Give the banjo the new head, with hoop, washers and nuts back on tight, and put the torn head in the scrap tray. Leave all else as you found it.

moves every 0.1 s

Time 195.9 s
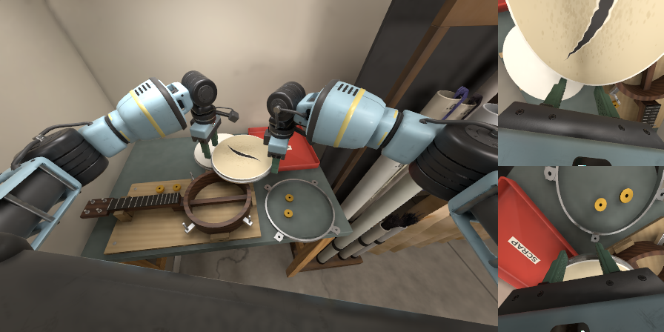C548 R520607349501600500473500404053e579549300 L465606365499600501475501403052e411563312

B505509485
B505509486
B504509486
B504508486
B504508487
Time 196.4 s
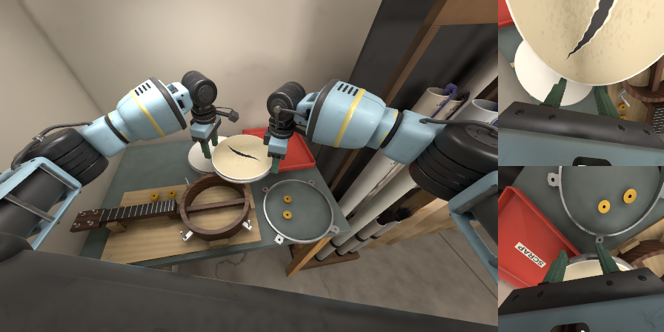C548 R520607349502600500473500404053e579549299 L465606365499600501475500403052e411563312

B504507488
B504506490
B503506492
B502505493
B502503494
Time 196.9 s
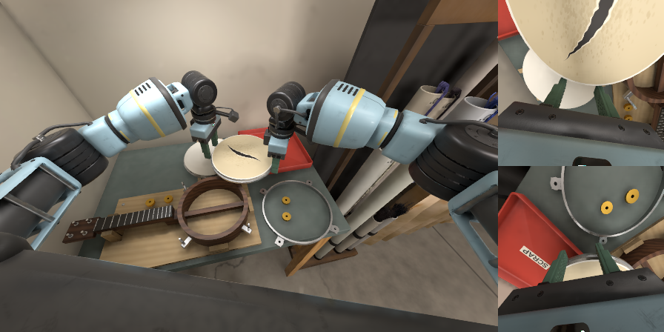C548 R520607349502600500473500404053e579549300 L465606365499600501475500403052e411563312

B501502496
hold
hold
B501501498
B502503495
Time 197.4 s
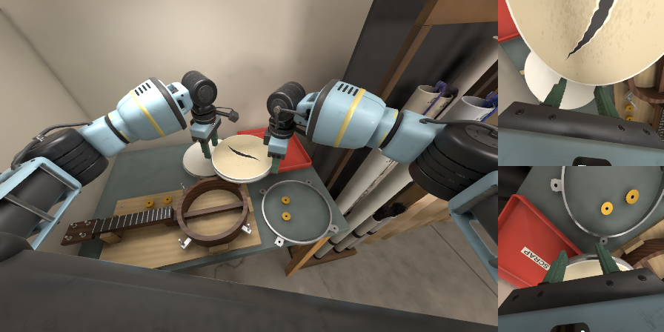C548 R520607349502600500473500404053e579549300 L465606365499600501475501403052e411563312

B502504493
B503505492
B503507490
B504508489
B504508488
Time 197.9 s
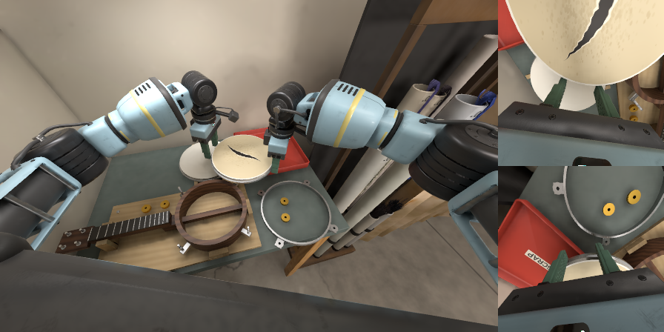C548 R520607349501600500473500404053e579549300 L465606365499600501475501403052e411563312

B505508487
B505508485
B505509485
B505509485
B505509486
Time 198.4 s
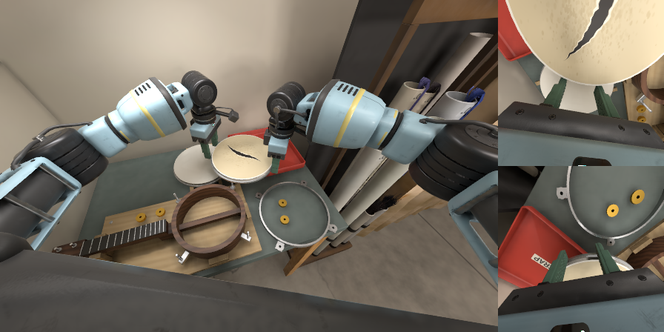C548 R520607349501600500473500404053e579549300 L465606365499600501475501403052e411563312

B504509486
B504508487
B504507487
B504507489
B503506490
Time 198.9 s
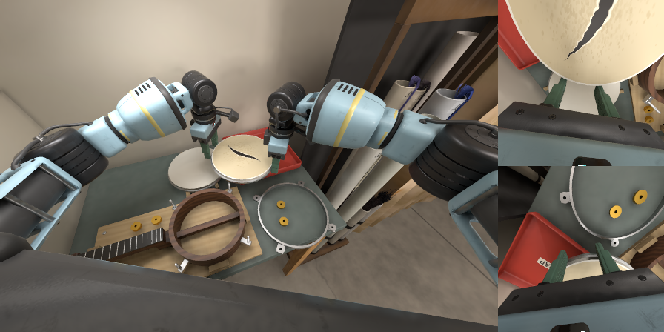C548 R520607349502600500473500404053e579549300 L465606365499600501475501403052e411563312

B503505492
B502504493
B501503495
B501502498
B501501499
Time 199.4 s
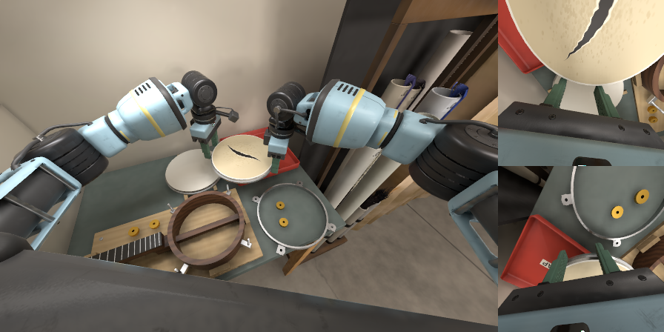C548 R520607349502600500473500404053e579549300 L465606365499600501475501403052e411563312

B501501498
B501502496
B502504493
B503506491
B504507489
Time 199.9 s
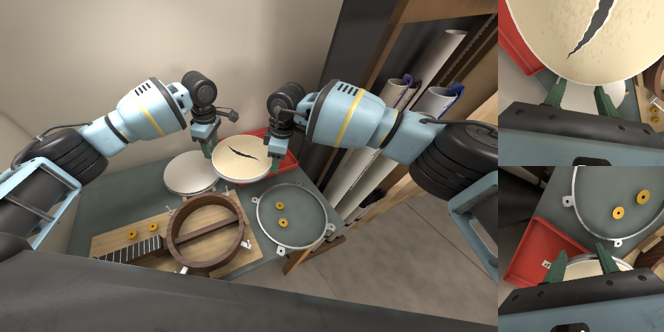C548 R520607349501600500473500404053e579549300 L465606365499600501475501403052e411563312

B504508487
B504509486
B505509486
B505509486
B505508487
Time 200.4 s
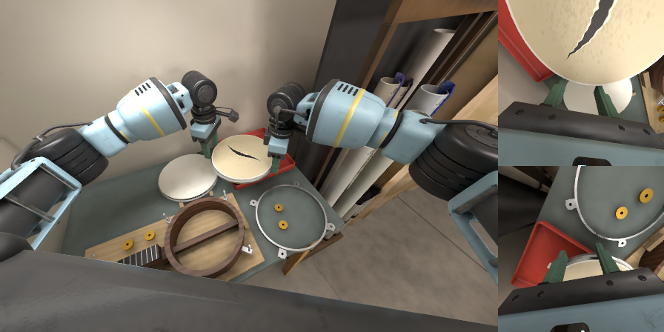C548 R520607349502600500473500404053e579549300 L465606365499600501475501403052e411563313

B504508488
B503507489
B503506490
B503504492
B502503495
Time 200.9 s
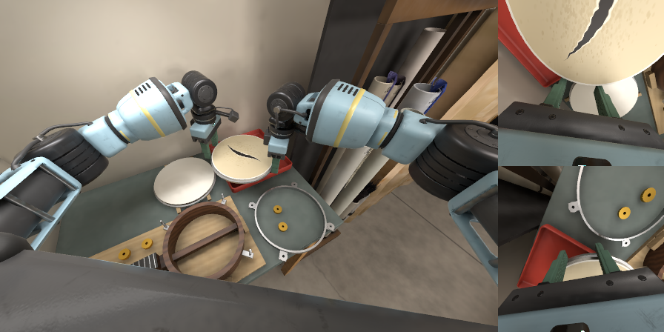C548 R520607349502600500473500404053e579549300 L465606365499600501475501403052e411563312

hold
hold
hold
hold
hold
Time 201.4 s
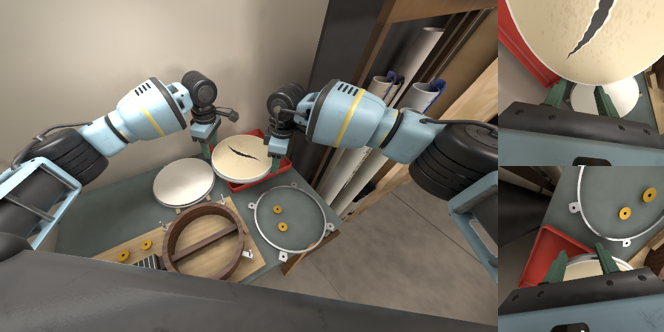C548 R520607349502600500473500404053e579549300 L465606365499600501475501403052e411563312

hold
R496500502 L505501500
R499506512 L507507509
R501513523 L510514520
R503518531500501502500 L512519528
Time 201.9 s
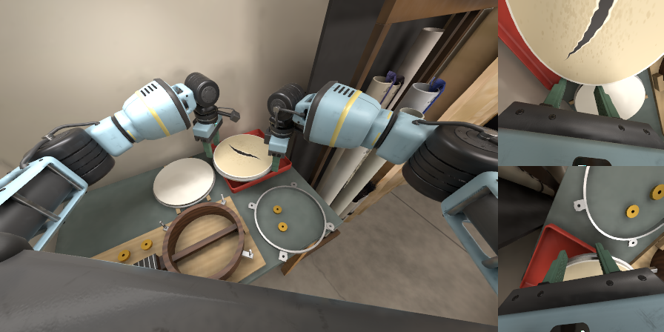C548 R521609352501600500473500404053e576551300 L466608368499600501475500403052e415563313

R503520534 L512520532
R502519532 L511519530500503499500
R502518527 L510518525
R500519516 L508520514
R498522506 L506522504
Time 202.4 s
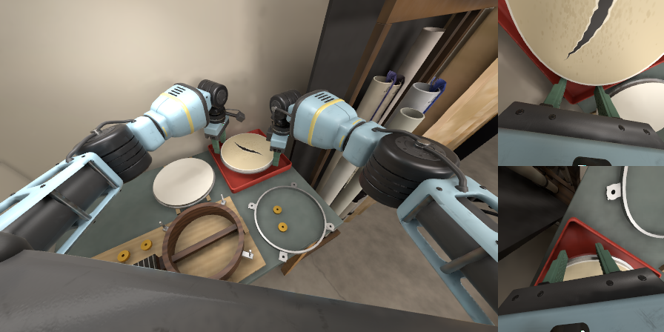C548 R524621368500600499472499404053e560556301 L469620384499600500473500404052e434563315

R496521502 L505521499
R496517501 L505517498
R496512501 L505513498
R496508501 L505509498
hold
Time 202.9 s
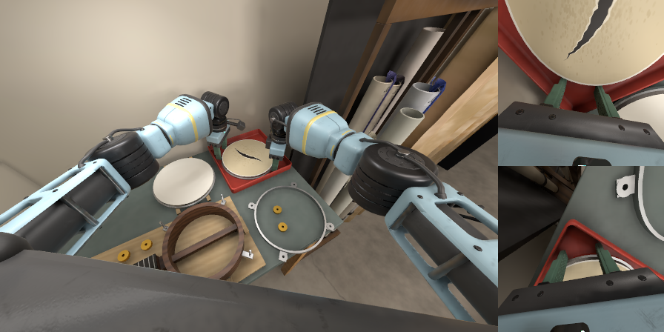C548 R524629368501600500472500404053e557560300 L469628384499600501473501404052e436566315

L505503498
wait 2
R498504501 L503504498
R499504500 L501504498
R501504500 L499504498
R502503500 L499503499
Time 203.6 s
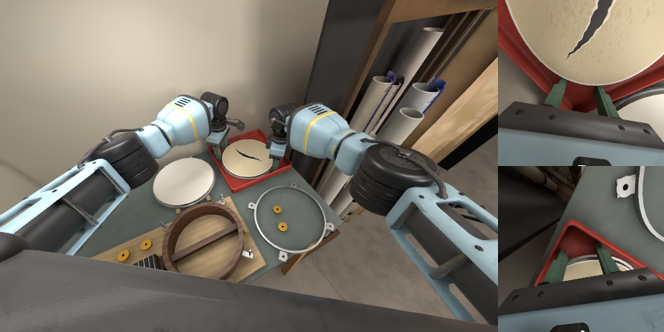C548 R524629368500600500472500404053e558560300 L469628384500600501473501404052e436567315

R502496500 L499496499
R502487500 L499487500
R501476500 L500475500
R499471498500500500540 L499471498500500500540e491485503
R495476492500500500540 L493477492499500500540
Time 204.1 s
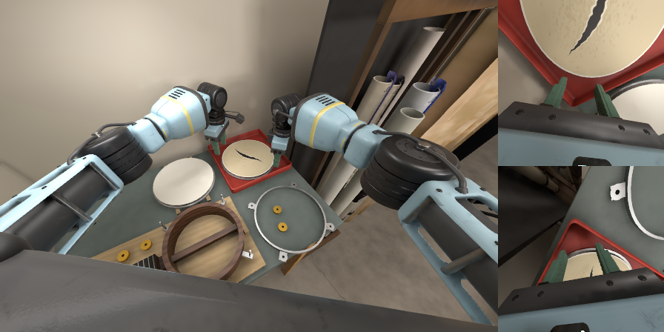C548 R524620368500600500472500404060e562556301 L469619384500600501472501404057e432563315

R490482484500500500540 L488483485499500500540
R487485477500500500536 L484486479500500500538
R485482475 L482483476
R486483476 L482483477
R489487480 L486487482
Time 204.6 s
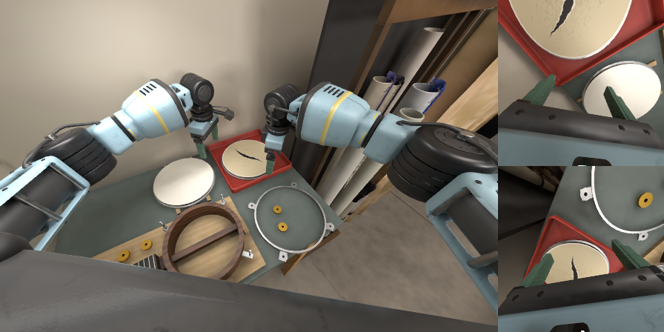C548 R518611356500600501472501404110e572551301 L461609373500600501472501404097e413563312

R494493489499500500500 L492493490
hold
hold
hold
R500500500
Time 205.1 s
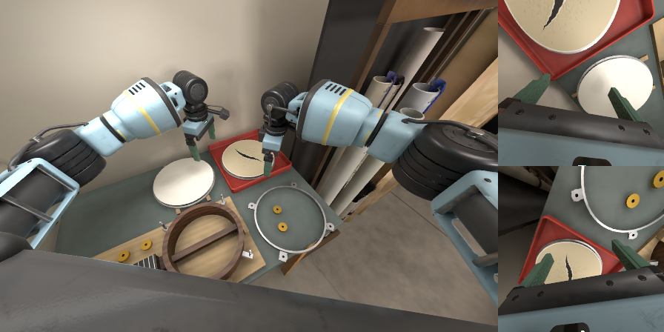C548 R516609353500600500472500404110e573550301 L458608370500600500472500404110e410563311

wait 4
L501501501
hold
hold
hold
B500499502
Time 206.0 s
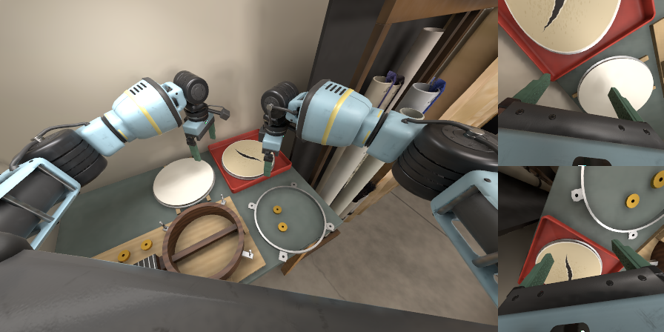C548 R516609353500600500472500404110e573550301 L459608371500600500472500404110e410563311

B500495510
B500490522
B500485534
B501479545
B501475554
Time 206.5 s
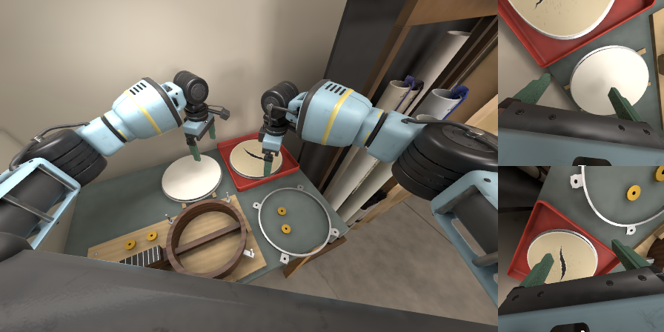C548 R516609354500600500472500404110e573550301 L459608371500600501472500404110e411563311

B501472562
B501469568
B502466573
B502465576
B502465577
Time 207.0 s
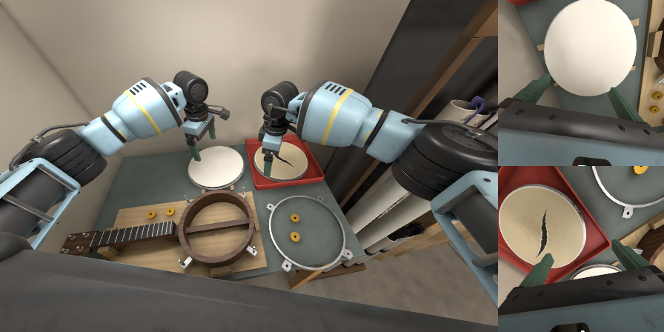C548 R516609354500600500472500404110e573550301 L459608371500600501472501404110e410563312

B502466576
L499500500 B502467574
B502469569
B501471563
B501475555
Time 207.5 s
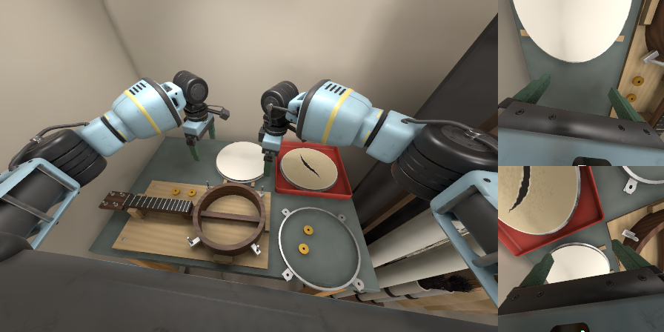C548 R516609354500600500472500404110e572550302 L459608371500600501472501404110e409563309

B501479546
B501484536
B500489525
B500494513
hold
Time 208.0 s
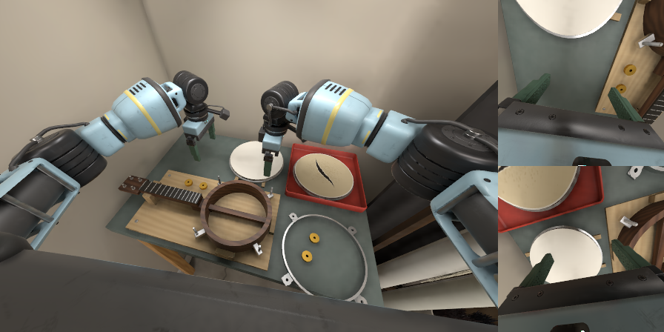C548 R516609354500600500472500404110e573550301 L459608371500600501472500404110e410563311

hold
hold
hold
hold
R510502507500499500500 L510502506500499500500
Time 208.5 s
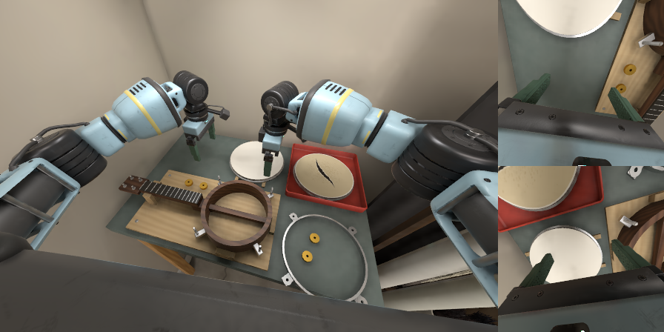C548 R516609354500600500472500404110e573550301 L459608371500600500472500404110e410563311

R520504515500498500500 L520505512500498500500
R528507520 L529506517
R530507521500498500500 L531506519500498500500
R528506520 L529506518
R523505517500498500500 L523505514501498500500
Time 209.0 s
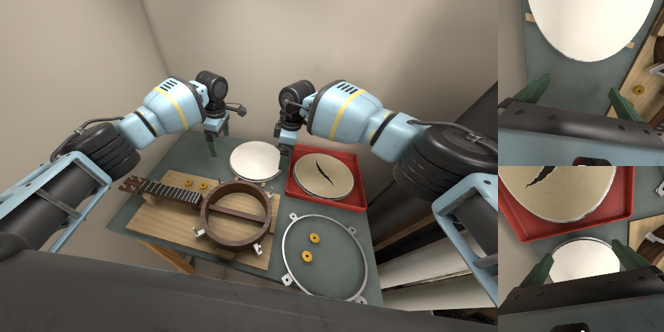C548 R528611362500600500475500403110e574551300 L471611378500600500475500403110e429561316

R513503509 L513503508
hold
hold
hold
R500500501
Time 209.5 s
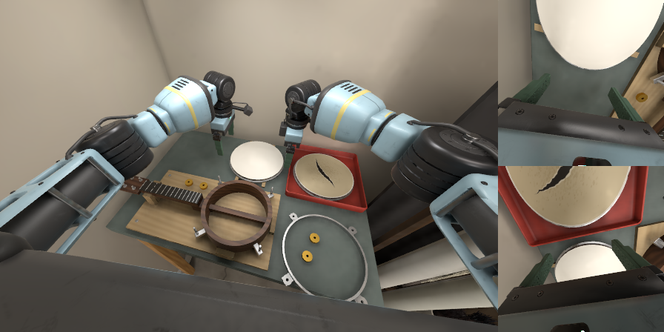C548 R533613366500600500477500403110e574552301 L476612381500600501477501403110e435560316

hold
hold
hold
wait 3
R497512498 L506510497499500500500
R494523496501501500500 L511521494
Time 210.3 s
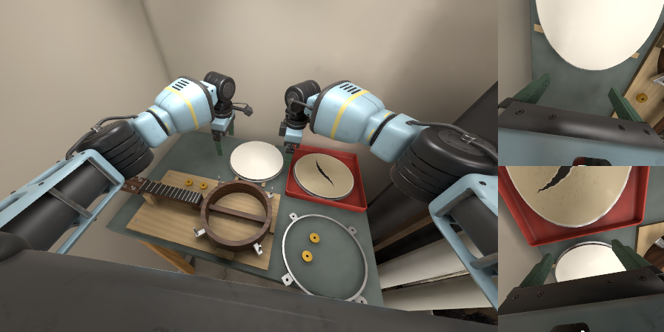C548 R533614366500600500476500403110e573553301 L477613381500600500477500403110e435561316

R495526497 L509525495
R499520500 L503521499
R499518500 L500517500
R500516500 L500516500
R500513500 L500513500
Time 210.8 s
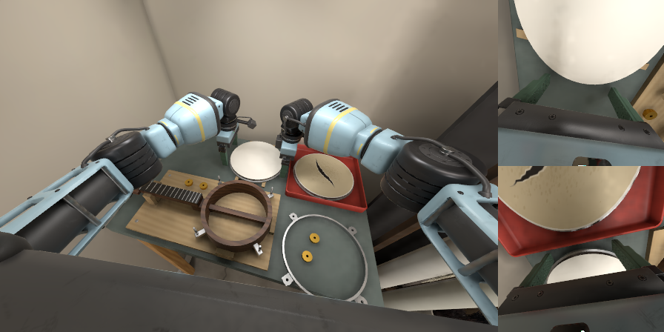C548 R531626365500600500476500403110e572559300 L479624380500600500477500403110e438567315

R500510500 L500511500
R500506500 L500507500
R500504500 L500504500
hold
hold
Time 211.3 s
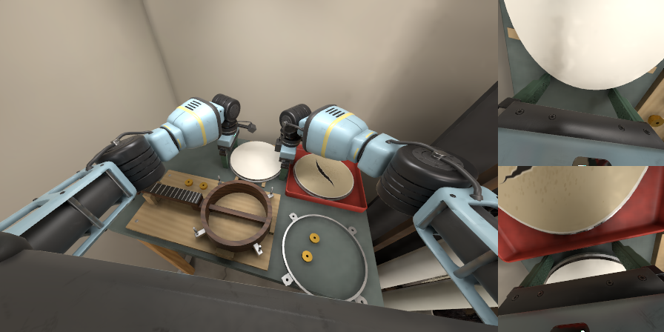C548 R531629365500600500476500403110e571560300 L479628380500600500477500403110e439568314

R500500500500500500460 L500500500500501500460
R500500500500500500460 L500500500500501500460
R500500500500500500460 L500500500500500500460
R500500500500500500460 L500500500500500500462
R499500500500500500473
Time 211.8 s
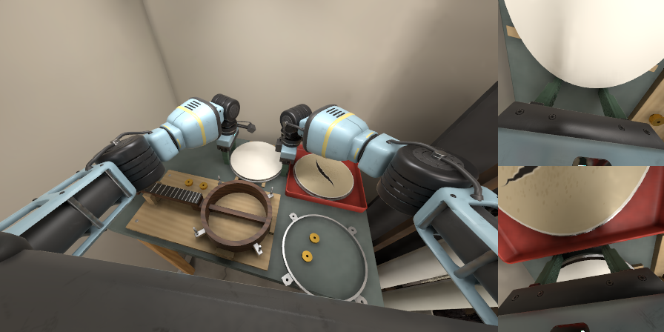C548 R532629365500600500475500403065e571560300 L478628380499600500476500403063e439568314

R496500500
hold
hold
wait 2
R495495500 L505495499
R495488500 L504488499
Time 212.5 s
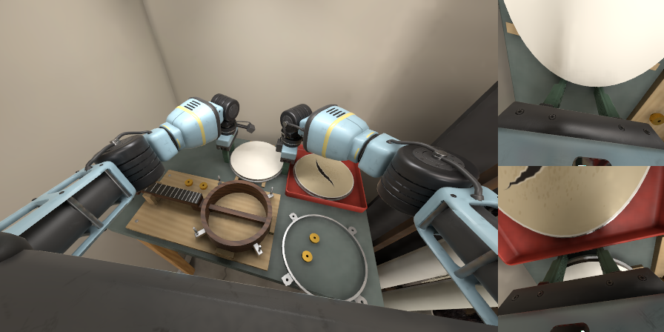C548 R533629365501600500475500403053e571560300 L478627380499600500477500403052e439568314

R496475501 L504475499e496487504
R494465499 L503466498e492483504
R487461493 L496462492
R477466486 L486466484
R466475478 L475475477
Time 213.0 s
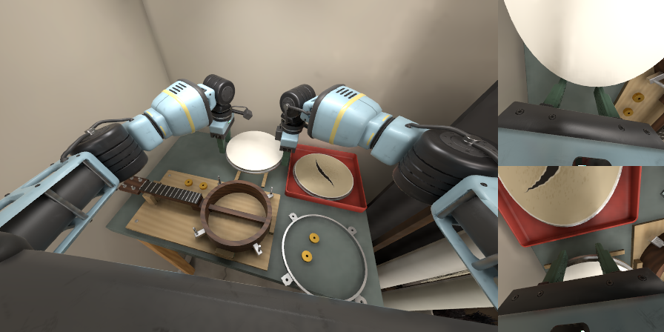C548 R530614363501600500475501403053e574552300 L475613378499600500476500403052e428562315

R459485472 L468486471
R459491471 L468493470
R464493475 L473494474
R477495485 L486496483
R489498494
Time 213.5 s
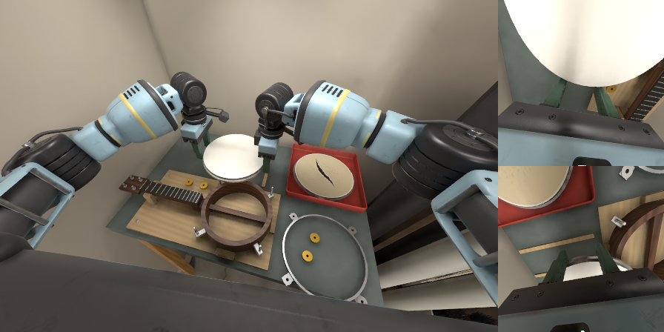C548 R514608350501600501475501403053e573550301 L458607365499600501476500403052e406565310

L505499498
L505499499
hold
hold
hold
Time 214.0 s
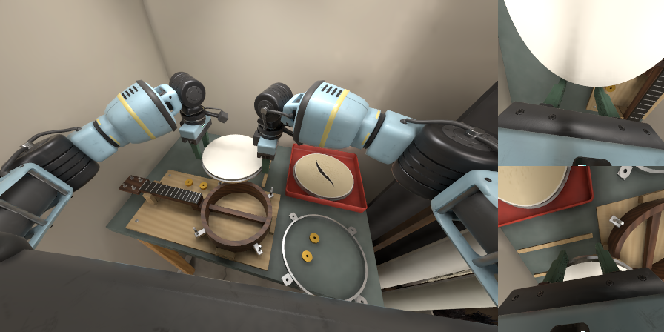C548 R513608349501600500475500403053e573550301 L458607364499600500476500403052e406565309

B498500500
B496500500
B495500500
B494499500
B493499501
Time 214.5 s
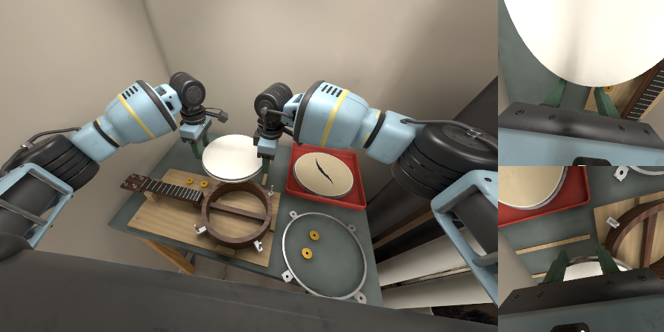C548 R513608349501600500475500403053e573550301 L458607364499600500476500403052e406565309

B492499501
B491499501
B490499501
B490499501
B490499500
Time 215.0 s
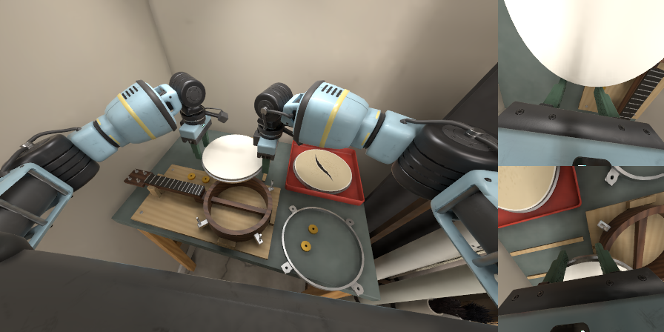C548 R513608349501600500475500403053e573550300 L458607364499600500476500403052e406565309

B490499500
B490499501
B490499501
B491499501
B492499500
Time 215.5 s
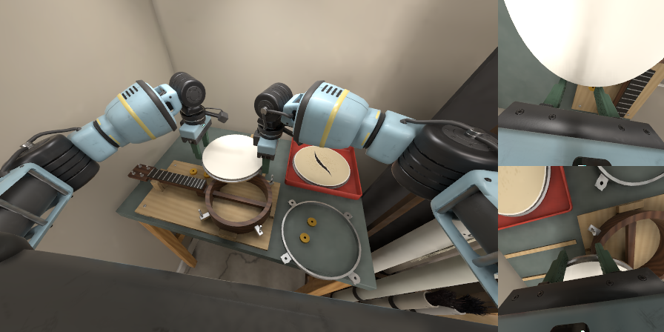C548 R513608349501600500475500403053e573550301 L458607364499600500476500403052e406565310

B493499500
B494499501
B495499501
B496500500
hold
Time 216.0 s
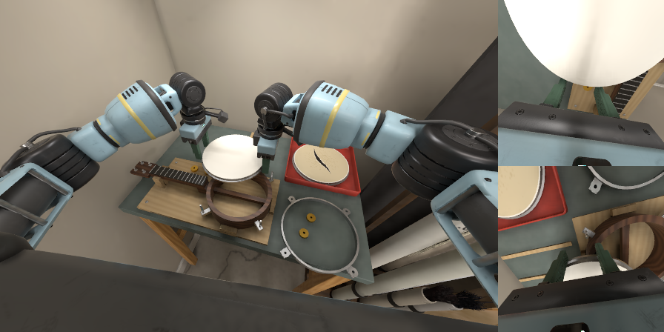C548 R513608349501600500475500403053e573550301 L458607364499600500476500403052e406565310

hold
B499499500
B497499500
B496500501
B495500501
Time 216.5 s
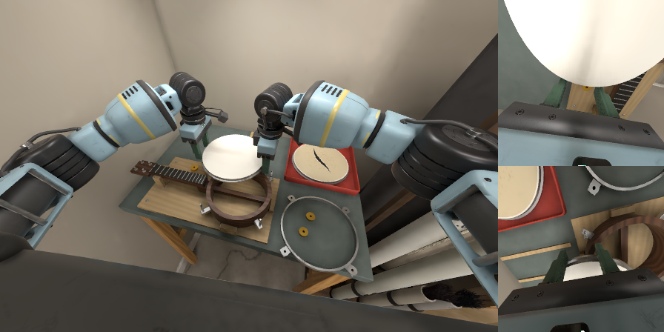C548 R513608349501600500475500403053e572550301 L458607364499600500476500403052e406565309

B493499500
B492499500
B492499501
B491499501
B490499501
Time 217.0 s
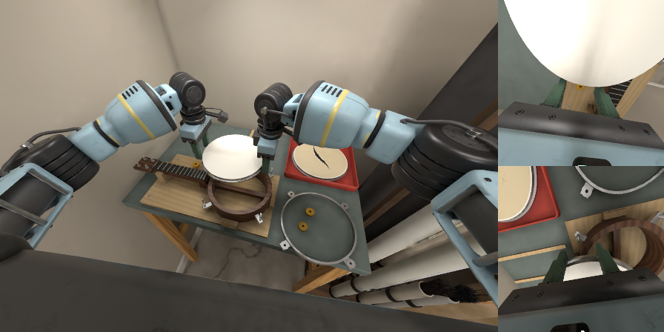C548 R513608349501600500475500403053e573550301 L458607364499600500476500403052e406565309

B490499501
B490499501
B490499500
B490499500
B491499501
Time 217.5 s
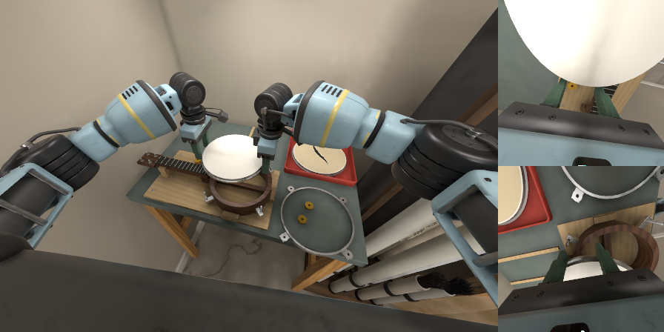C548 R513608349501600500475500403053e573550301 L458607364499600500476500403052e406565309

B492499501
B493499500
B494499500
B496499501
B498500501
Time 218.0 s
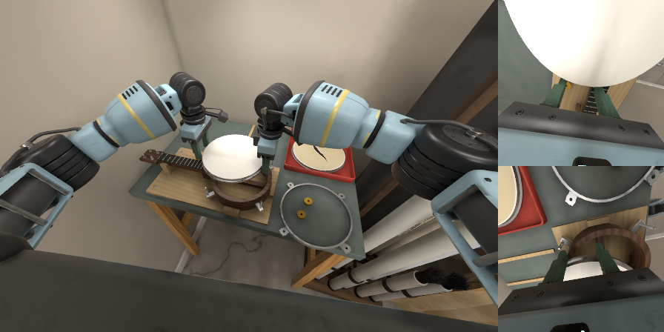C548 R513608349501600500475500403053e573550301 L458607364499600500476500403052e406565309

hold
B499500500
B497499500
B495499500
R496498499 B493499500
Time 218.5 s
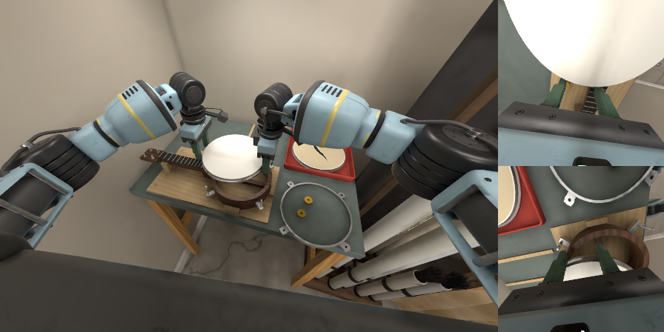C548 R513608349501600500475500403053e573550301 L458607364499600500476500403052e406565309

B491499500
B491499501
B491499501
B491499501
B492499500
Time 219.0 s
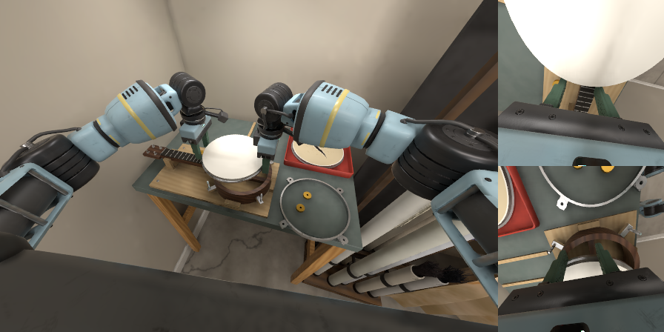C548 R513608349501600500475500403053e573550300 L458607364499600500476500403052e406565309

B494500500
B496500500
hold
hold
hold
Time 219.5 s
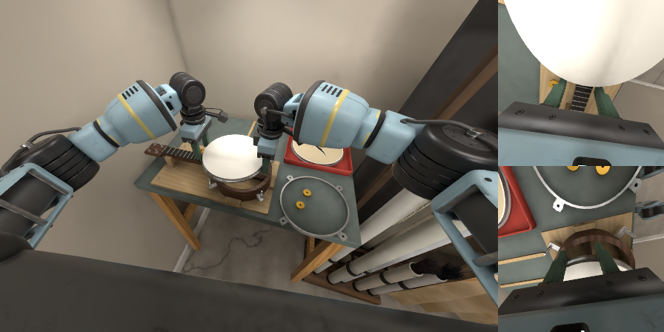C548 R513608349501600500475500403053e573550301 L458607364499600500476500403052e406565310

hold
hold
R503500495 L512500494
R510500490500500501500 L519500489
R513501488 L523500487499502499500
